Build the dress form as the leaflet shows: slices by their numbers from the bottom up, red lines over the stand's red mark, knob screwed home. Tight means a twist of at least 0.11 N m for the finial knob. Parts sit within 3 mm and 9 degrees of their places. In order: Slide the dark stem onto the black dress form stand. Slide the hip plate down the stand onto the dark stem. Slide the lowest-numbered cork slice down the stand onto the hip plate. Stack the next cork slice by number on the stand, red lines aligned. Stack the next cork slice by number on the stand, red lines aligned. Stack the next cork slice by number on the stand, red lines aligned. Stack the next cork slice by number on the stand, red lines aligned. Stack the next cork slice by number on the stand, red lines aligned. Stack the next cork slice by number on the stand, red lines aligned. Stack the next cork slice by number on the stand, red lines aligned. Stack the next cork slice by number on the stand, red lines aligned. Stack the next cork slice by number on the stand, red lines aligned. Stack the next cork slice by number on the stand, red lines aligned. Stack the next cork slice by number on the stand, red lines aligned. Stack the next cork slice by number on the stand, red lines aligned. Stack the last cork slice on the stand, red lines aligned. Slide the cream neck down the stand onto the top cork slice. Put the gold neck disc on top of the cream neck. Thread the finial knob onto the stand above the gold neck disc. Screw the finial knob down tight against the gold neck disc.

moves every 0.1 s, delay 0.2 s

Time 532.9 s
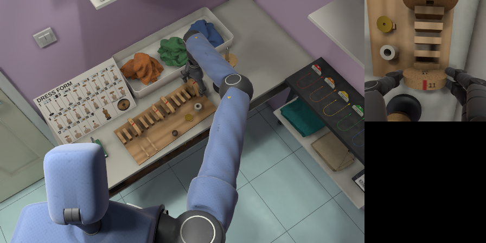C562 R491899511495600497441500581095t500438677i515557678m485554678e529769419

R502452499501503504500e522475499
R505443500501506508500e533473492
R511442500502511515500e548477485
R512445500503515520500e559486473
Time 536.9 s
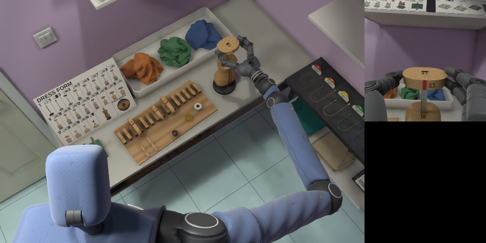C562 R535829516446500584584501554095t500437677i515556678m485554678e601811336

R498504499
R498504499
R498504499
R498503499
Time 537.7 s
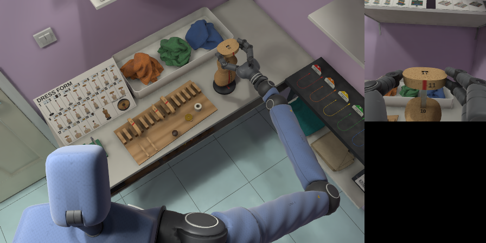C562 R535834516446500584584501554095t500437677i515556678m485554678e600813336

R498502499
R499501499
hold
hold
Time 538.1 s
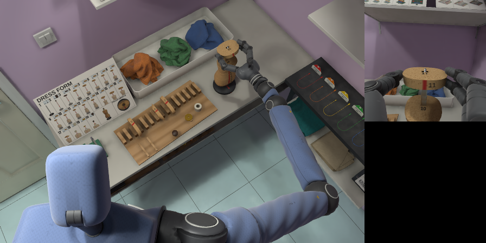C562 R535835516446500584584501554095t500437677i515556678m485554678e599814336

R498499499
R498502499
R499506499
R499513499
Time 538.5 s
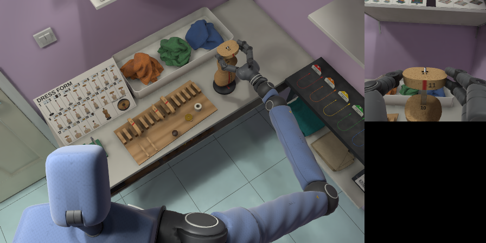C562 R535836516446500584584501554095t500437677i515556678m485554678e599814336

R499518499
R498522499e493507504
R499522499
R499520499
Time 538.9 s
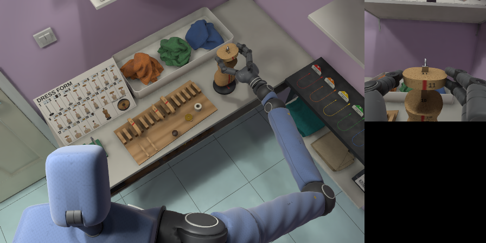C562 R535844516446500584584502554095t500437677i515556678m485554678e597817336

R499517499
R498511499
R499506499
hold
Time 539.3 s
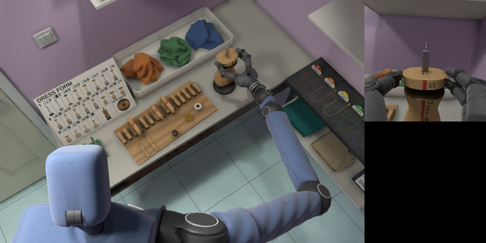C562 R535851516446500584584501554095t500437677i515556678m485554678e595819337

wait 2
R499499498t500503500i500498500m500499500
R500499497t500499500i500499500m500499500
R500500497t500498500i500502500m500501500
R500499496t500497500i500503500m500503500
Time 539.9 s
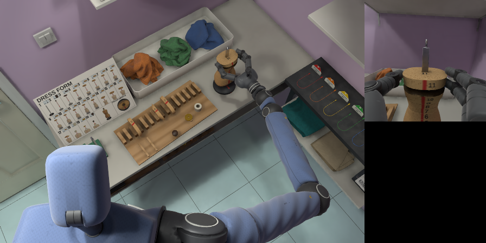C562 R535852516446500584584501554095t500437677i515556678m485554678e594820337

R500499496t500496500i500505500m500504500
R501497495t500493500i500508500m500510500
R504495491t500488500i500515500m500519499
R507492485t500492500m500515500
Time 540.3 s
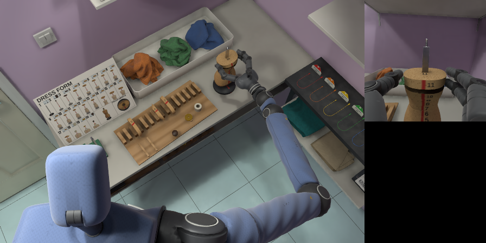C562 R536853515446500584584501554104t500433677i515560678m485559678e595820335

R508487475499497497500m500508500
R505481467498494492500m500501500e529470481
R495477462497489484500e536454486
R480479463495484478500e534448496
